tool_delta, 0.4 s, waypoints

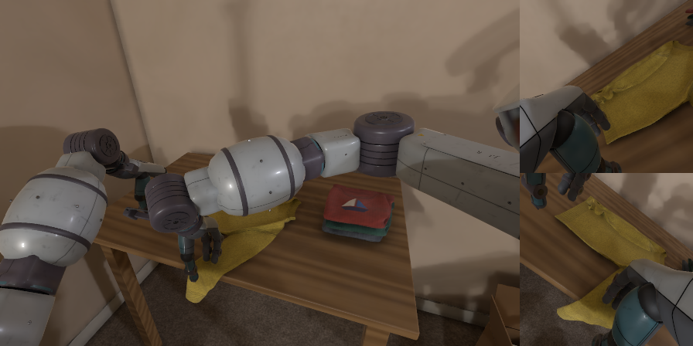R -172 511 481, -5 98 -17, 31 18 93, 54, tips 21 21 153, 30 96 155, 6 96 155. L -325 439 651, -1 100 -1, -35 -1 -94, 56, tips 22 -20 153, 30 -96 154, 6 -97 154. Base. Camera 551, -3 48 88, 100 5 0

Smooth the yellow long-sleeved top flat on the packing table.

R500500502t500501500i500500500m500500500 L500500500500500500501t500500500i500500500m500500500 B500500500
